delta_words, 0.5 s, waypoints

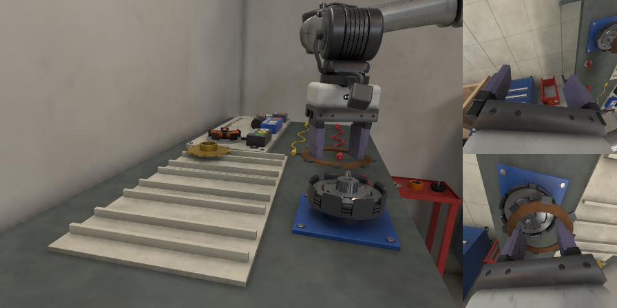R 169 131 503, 0 100 0, -100 0 -7, 54. L 467 -92 338, 0 100 0, -77 0 64, 94. Base. Camera 249, 1 27 96, 100 -2 0

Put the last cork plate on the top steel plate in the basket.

R right 22 down 10 near 6 tipaway 0 open 4 L right 0 B500500500
